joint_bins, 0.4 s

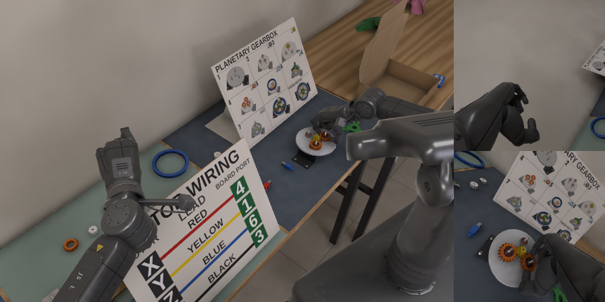R joints 51 67 -58 86 71 -46 9, 531 -431 54, 0 0 -100, 99 15 0, 21, tips 17 21 107, 17 70 108, 6 45 63, -10 43 56, -22 41 51. L joints 73 69 -63 131 20 -46 63, 518 203 346, 73 -15 -67, -62 27 -74, 19, tips 16 -23 106, 17 -71 108, 6 -43 74, -10 -40 66, -21 -39 60. Torso joints 297. Base. Camera -81 345 958, 58 -38 -72, -55 -84 0

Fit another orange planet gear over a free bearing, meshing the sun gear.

127 128 128 128 127 129 128 16 128 124 130 127 132 130 128 128 128 128 128 128 128 128 128 128 128 128 128 128 128 128 51 128 128 128 128 128 128 128 128 128 128 128 128 128 128 128 128 128 128 128
